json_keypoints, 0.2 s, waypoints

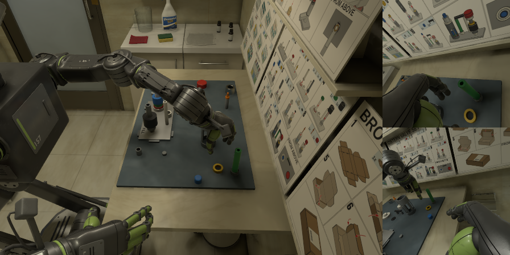R 402 -281 180, -1 82 -57, 100 1 -1, 96, tips 15 -12 123, 21 106 124, 4 106 125, -13 107 122, -28 104 102. L 634 -25 127, -1 0 -100, -74 -67 1, 54, tips 15 -12 124, 24 -82 126, 7 -81 126, -10 -40 66, -21 -39 59. Base. Camera 563 -555 674, -2 74 -67, 100 2 0
{"right": {"points": [403.4, -379.3, 248.2, 344.1, -281.1, 180.3, 460.1, -280.5, 179.0], "thumb": [15.0, -12.1, 123.1], "index": [21.1, 105.7, 124.2], "middle": [4.0, 106.3, 125.3], "ring": [-12.5, 106.7, 121.6], "little": [-28.1, 104.4, 102.2]}, "left": {"points": [635.1, -25.0, 247.4, 606.4, -49.7, 127.6, 661.4, 0.0, 127.2], "thumb": [14.8, -12.3, 124.3], "index": [24.1, -81.9, 125.8], "middle": [6.7, -80.9, 125.6], "ring": [-10.3, -40.1, 66.1], "little": [-21.2, -38.8, 59.3]}, "base": [0.0, 0.0, 0.000]}

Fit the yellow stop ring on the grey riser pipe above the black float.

{"right": {"points": [403.3, -378.4, 248.2, 344.0, -280.3, 180.2, 460.0, -279.6, 179.0], "thumb": [14.9, -12.0, 123.1]}, "left": {"points": [638.2, -26.5, 199.1, 610.0, -50.2, 79.1, 666.7, -2.4, 79.2], "thumb": [14.8, -12.4, 124.3], "index": [24.1, -82.7, 125.7], "ring": [-10.3, -40.2, 66.3], "little": [-20.8, -38.8, 59.3]}}
